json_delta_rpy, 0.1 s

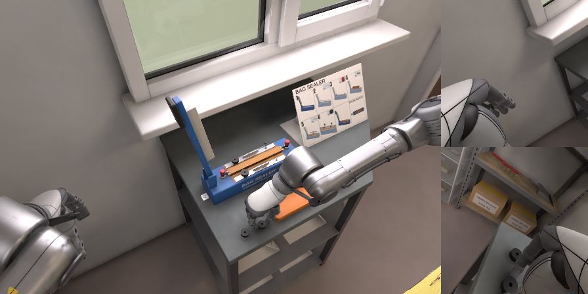R 456 -38 736, 0 0 -100, 22 97 -1, 11, tips 15 30 134, 17 67 135, 7 48 70, -11 46 62. L 562 366 971, -1 -9 -100, -100 6 0, 104, tips 9 10 133, 25 -112 135, 6 -113 135, -11 -113 131. Base. Camera 152 238 1506, 60 -32 -73, -52 -85 -5

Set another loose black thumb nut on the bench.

{"right": {"grip": 0.11}}
